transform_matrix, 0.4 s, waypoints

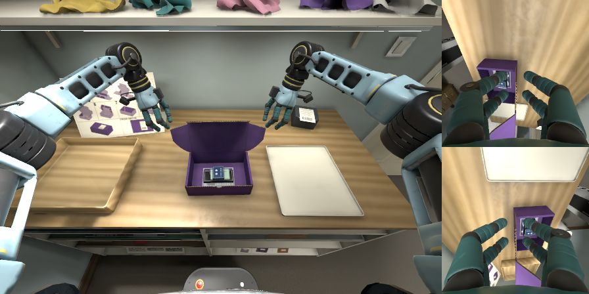R 588 -186 230, -12 24 -96, -99 -3 11, 25, tips 19 -20 131, 19 20 131, -19 20 131, -19 -20 131. L 577 207 232, -10 -25 -96, 99 3 -11, 25, tips 19 21 131, 19 -21 131, -19 -20 131, -19 20 131. Base. Head 0 49. Camera 134 0 610, 66 0 -75, 0 -100 0
right matrix: 0.001 -0.993 -0.115 0.588 -0.970 -0.029 0.241 -0.186 -0.243 0.112 -0.964 0.230; gripper: 0.025; thumb: 0.019 -0.020 0.131; index: 0.019 0.020 0.131; middle: -0.019 0.020 0.131; ring: -0.019 -0.020 0.131
left matrix: -0.051 0.994 -0.100 0.577 0.969 0.025 -0.247 0.207 -0.243 -0.109 -0.964 0.232; gripper: 0.025; thumb: 0.019 0.021 0.131; index: 0.019 -0.021 0.131; middle: -0.019 -0.020 0.131; ring: -0.019 0.020 0.131
base: 0.000 0.000 0.000
head: 0.000 0.849

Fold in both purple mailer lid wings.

right matrix: -0.002 -0.993 -0.117 0.583 -0.971 -0.027 0.239 -0.155 -0.241 0.114 -0.964 0.199; gripper: 0.016; thumb: 0.019 -0.018 0.132; index: 0.019 0.018 0.131; middle: -0.019 0.018 0.131; ring: -0.019 -0.018 0.131
left matrix: -0.050 0.994 -0.099 0.574 0.969 0.024 -0.247 0.178 -0.243 -0.109 -0.964 0.200; gripper: 0.013; thumb: 0.019 0.017 0.130; index: 0.019 -0.015 0.130; middle: -0.019 -0.014 0.130; ring: -0.019 0.013 0.130
head: -0.002 0.847
